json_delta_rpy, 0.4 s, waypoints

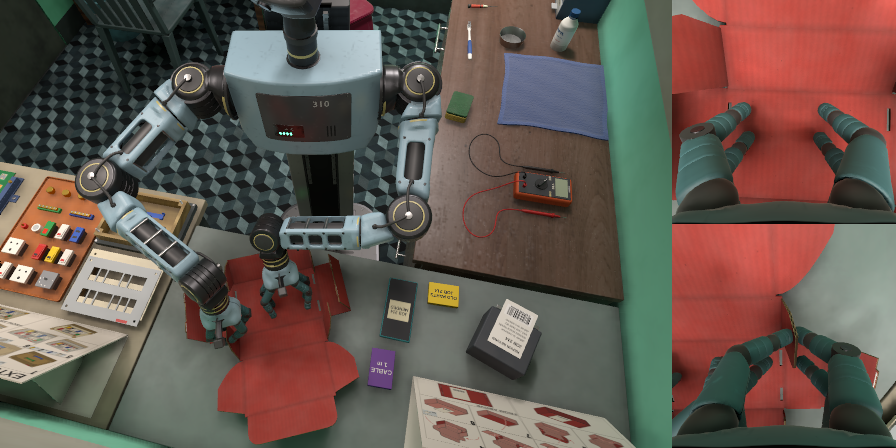R 515 -172 865, 20 4 -98, 24 -97 1, 0, tips 18 3 127, 19 15 131, -19 21 131, -19 -21 131. L 433 -50 826, 44 14 -89, 27 -96 -1, 69, tips 19 43 131, 19 -42 131, -19 -42 131, -19 43 131. Base. Camera 748 104 1834, -47 -4 -88, -3 100 -3

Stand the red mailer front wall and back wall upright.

{"right": {"position": {"x": -17.8, "y": 0.1, "z": 2.2}, "rotation": {"roll": 0.9, "pitch": -2.5, "yaw": 0.2}, "thumb": {"thumb_x": 0.0, "thumb_y": 14.6, "thumb_z": -10.3}, "index": {"index_x": 0.0, "index_y": -19.9, "index_z": -8.4}, "middle": {"middle_x": 0.0, "middle_y": 0.7, "middle_z": -0.3}, "ring": {"ring_x": 0.0, "ring_y": 0.1, "ring_z": -0.7}}, "left": {"position": {"x": -0.3, "y": 1.0, "z": -12.4}, "rotation": {"roll": 2.7, "pitch": 0.7, "yaw": -0.4}, "grip": 0.63, "index": {"index_x": 0.0, "index_y": -0.3, "index_z": -0.1}, "middle": {"middle_x": 0.0, "middle_y": -0.4, "middle_z": 0.0}, "ring": {"ring_x": 0.0, "ring_y": 6.7, "ring_z": 1.3}}, "base": {"forward": -0.1, "left": -0.1, "turn_left": 0.0}}
